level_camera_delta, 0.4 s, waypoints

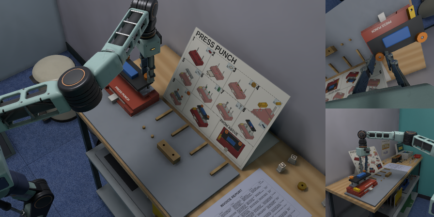R -56 979 991, 0 100 1, -45 -1 89, 36. Base. Camera 1117, 0 76 64, 100 0 0

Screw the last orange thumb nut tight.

R500500501500442499490 B500500500
